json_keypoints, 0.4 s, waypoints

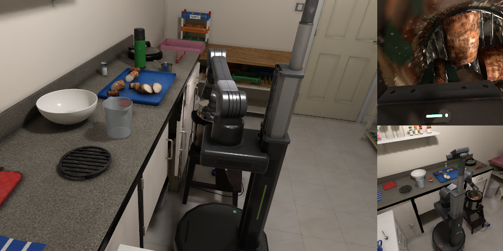R 167 -621 651, 21 -7 -98, -91 34 -22, 26. Base. Camera 154 1137 1640, 7 -86 -50, -99 -11 6
{"arm": {"points": [142.2, -612.4, 767.7, 188.3, -629.0, 655.7, 146.1, -613.2, 645.6]}, "base": [0.0, 0.0, 0.000]}

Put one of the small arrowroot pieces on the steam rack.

{"arm": {"points": [142.0, -611.9, 756.2, 193.5, -630.4, 645.5, 140.4, -610.4, 632.7]}}
